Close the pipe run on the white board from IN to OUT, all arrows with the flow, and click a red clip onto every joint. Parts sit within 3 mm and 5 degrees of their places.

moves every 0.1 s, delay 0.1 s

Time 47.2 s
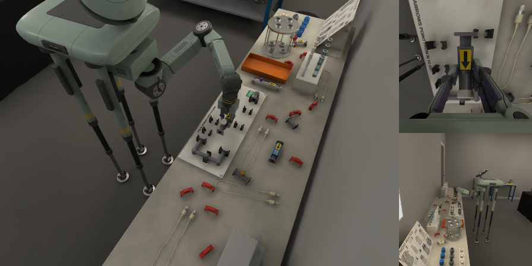C554 R530740442500600500588500453029e502679528

R491505555e453508537
R491510555e451506532
R492516543e460507524
R494521529
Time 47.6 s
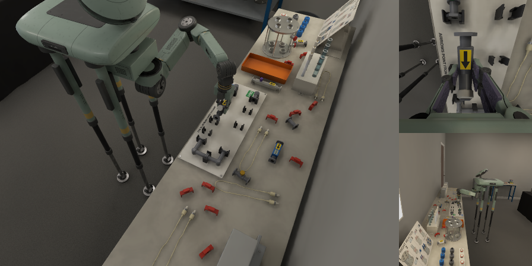C554 R527742464500600500588500453029e483683543

R497518514
R499512505
R500506500
R500504499
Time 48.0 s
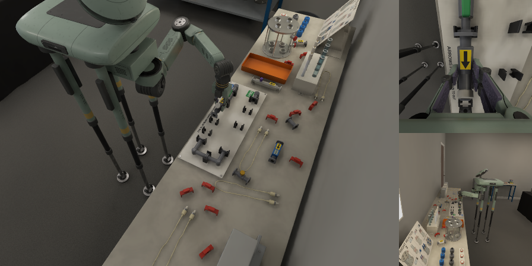C554 R525749472500600500588500453029e476687548

hold
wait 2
R500500500
R501502501
R501504501
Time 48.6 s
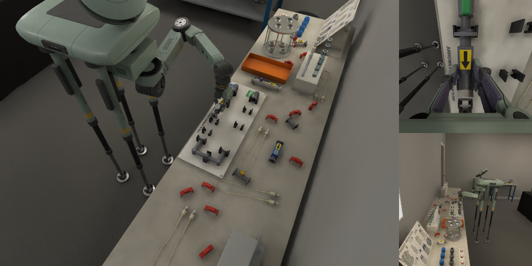C554 R525750472500600500588500453029e476687548

R500505500
R500505500
R500506500
R500506500
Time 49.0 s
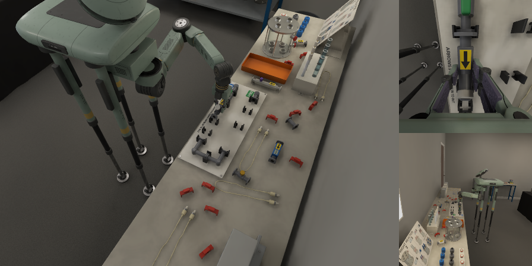C554 R525752472500600500588500453029e476688548

R500506501
R501505501
R501505501
R500505500
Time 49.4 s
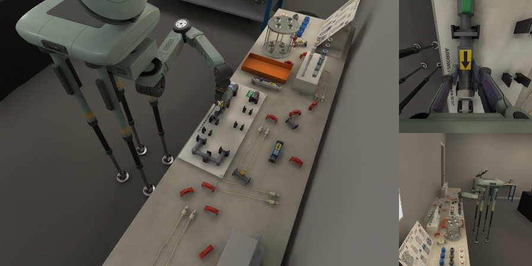C554 R526755473500600500588500453029e476689548

R500506500
R499506500
R500506500
R500506500
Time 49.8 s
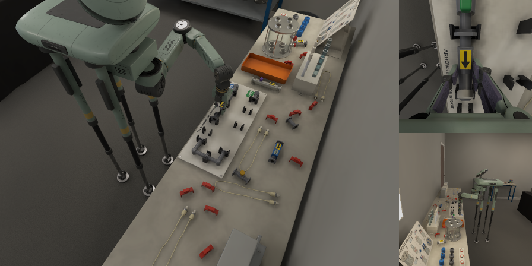C554 R526757473500600500588500453029e477690548

R500506500
R500505500
R500505500
hold
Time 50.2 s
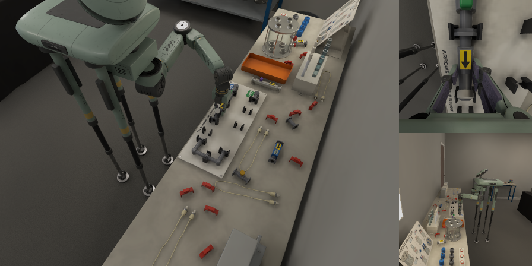C554 R526760473500600500588500453029e477691548

hold
R500500500500500500515
hold
hold
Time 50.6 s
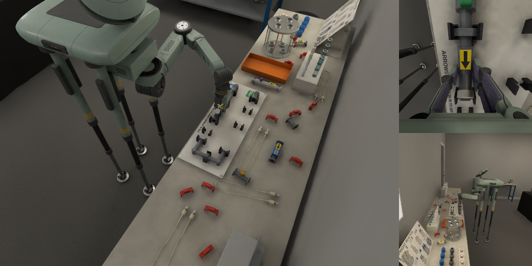C554 R526760473500600500588500453029e477692548

hold
hold
hold
hold
R500493500
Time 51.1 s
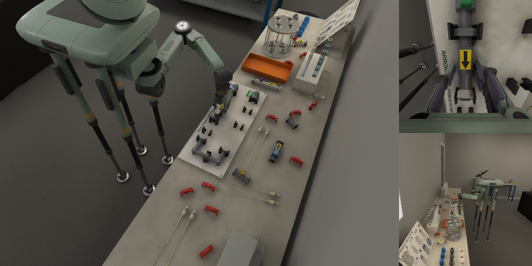C554 R526760473500600500588500453044e477692548

R500481500500500500509
R503470502500497500500
R508465506500493500500
R516469513500487500500
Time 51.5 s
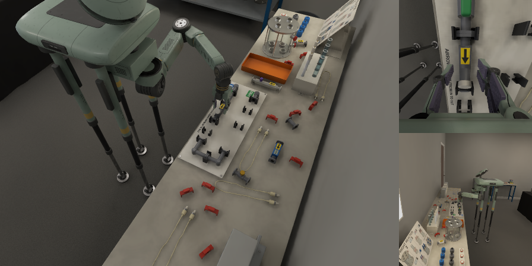C554 R526752473500600500589500455053e476688548

R523477518500483500500
R529485523500481500500e499494499
R531490524500480500500e502498499
R532495525500480500500
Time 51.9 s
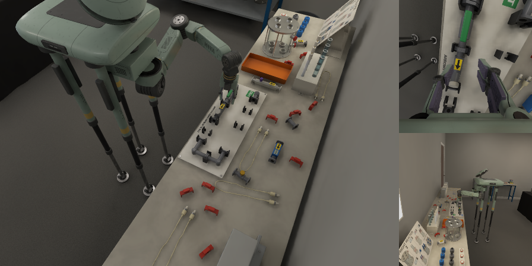C554 R536743481500600500597500477053e475683547

R533497526500480500500
R533499526500480500500
R532499525500481499500
R532500525501481499500
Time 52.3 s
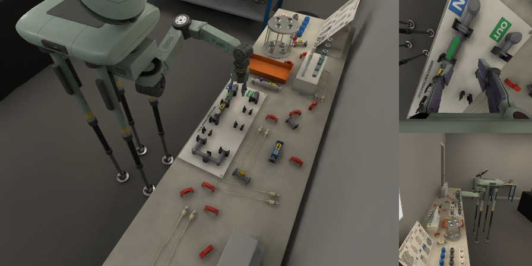C554 R549741491499600499600501506053e477683546

R533500526501480499500
R532501525500480500500
R532500524500480499500
R532500525501480499500
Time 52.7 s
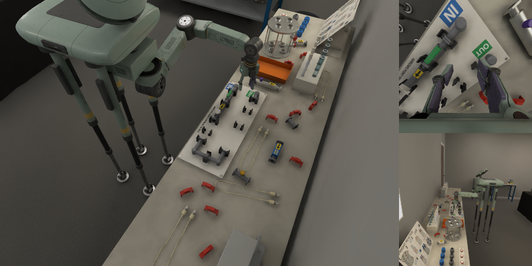C554 R563741502500600499594501533053e482682544

R532500525501481499500
R533500525500481500500
R533500525500480500500
R533500525501480499500
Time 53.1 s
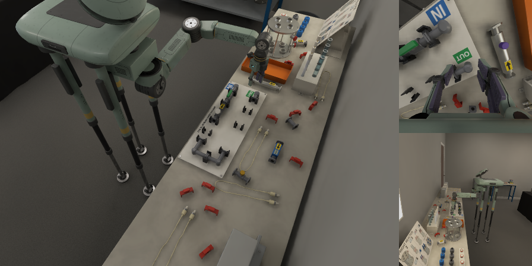C554 R576741512499600499581501558053e489683540

R533501525501480499500
R532501525501481499500
R533501525500480499500
R529503522501483499500
